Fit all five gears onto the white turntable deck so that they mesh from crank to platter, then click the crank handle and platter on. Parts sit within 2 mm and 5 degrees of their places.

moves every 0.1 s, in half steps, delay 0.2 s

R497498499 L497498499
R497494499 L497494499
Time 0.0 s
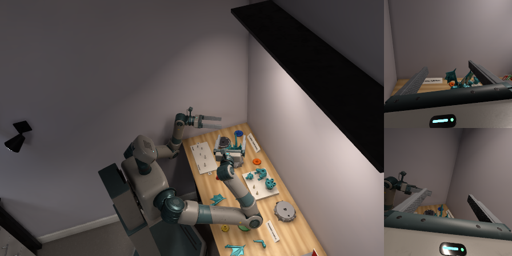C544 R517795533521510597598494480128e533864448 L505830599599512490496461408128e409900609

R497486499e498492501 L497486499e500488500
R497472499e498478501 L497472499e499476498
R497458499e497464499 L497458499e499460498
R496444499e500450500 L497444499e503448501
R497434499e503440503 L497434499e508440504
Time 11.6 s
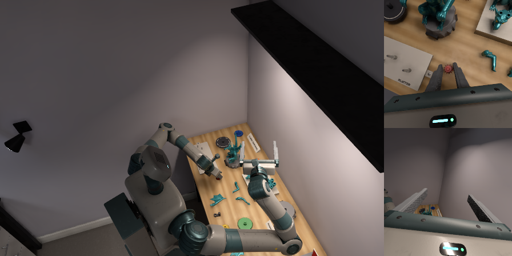C544 R543752479516510598599494485128e563821394 L494895541529591529570500429033e414822580

hold
hold
hold
hold
L497466499
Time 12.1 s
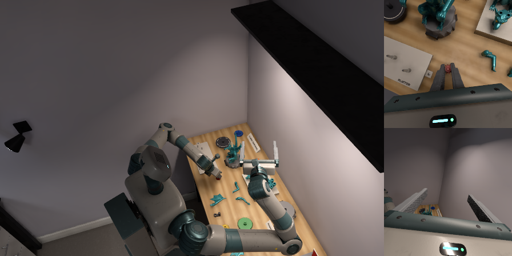C544 R543752479516510598599494485128e563821394 L494895541529591529570500429018e414822580

L497432503
L489400518
L481390538e472430529
L465402567e437422534
L455422591e406422534
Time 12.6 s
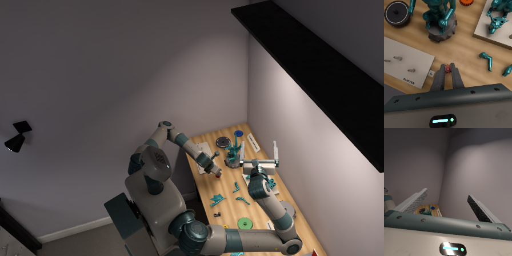C544 R543752479516510598599494485128e563821394 L494887542529591529570500429018e414818582

L445448611
L442464621
L441476625
L439484626
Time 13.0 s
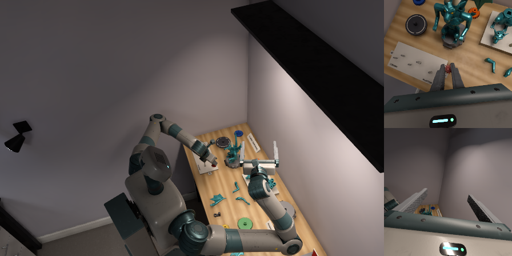C544 R543752479516510598599494485128e563821394 L487873554529591529570500429018e401806587

L439490626
L439494626
L439500626e407468487
L439504626e417468486
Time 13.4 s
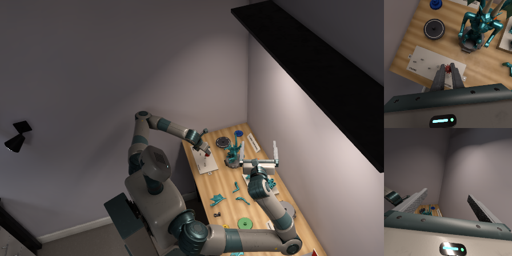C544 R543752479516510598599494485128e563821394 L478870575529591529570500429018e380799587

L441514625502498499500
L443528618
L452546601
L461562579
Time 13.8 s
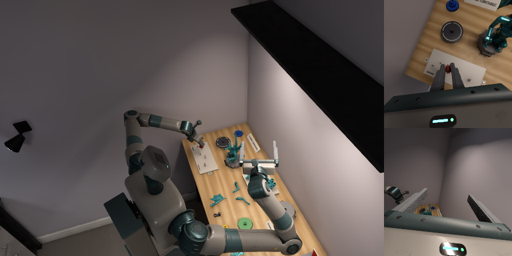C544 R543752479516510598599494485128e563821394 L468871595529591529570500429018e365794585

L476564548
L487556523
L496536506
hold
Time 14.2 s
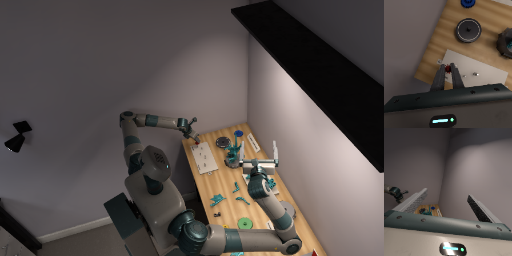C544 R543752479516510598599494485128e563821394 L461880610529591529571500429018e360794583

L499504496
hold
hold
hold
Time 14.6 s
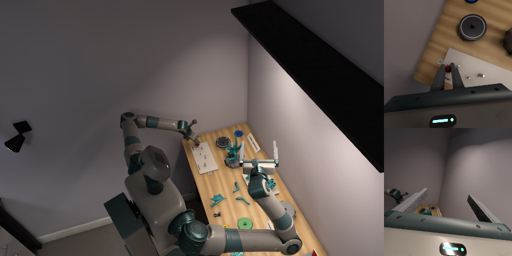C544 R543752479516510598599494485128e563821394 L461885611529591529571500429018e361796583

hold
hold
L501496497
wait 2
L501498497
L501500497
L501504497
L501508497
L501510497
